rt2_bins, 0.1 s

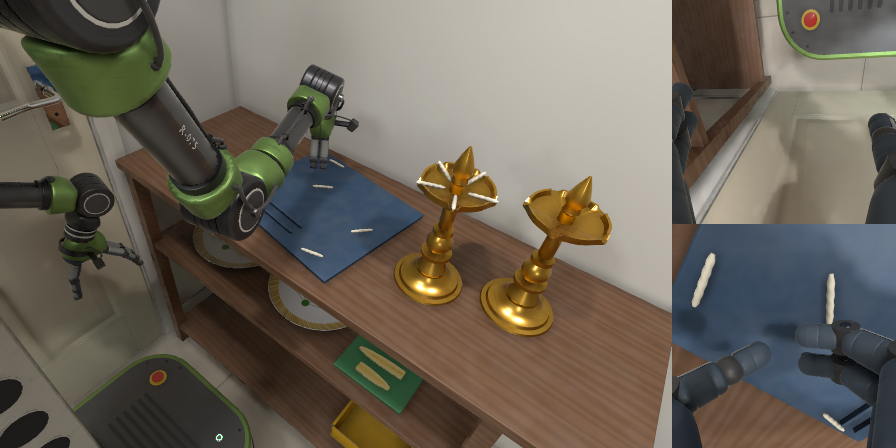R 628 -59 877, 1 0 -100, -83 -56 -1, 17, tips 0 -18 130, 12 16 130, -12 17 130. L 159 207 654, 17 -3 -98, -97 17 -17, 126, tips 0 75 145, 12 -74 147, -12 -74 147. Base. Camera -74 -597 1466, 62 42 -67, 61 -79 7

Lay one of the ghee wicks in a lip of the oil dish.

0 123 124 126 128 128 128 220 128 128 128 128 128 128 128 128 128 128 128 128 128 128 128 0 128 128 128 128 128 128 128 128 128 128 128 128
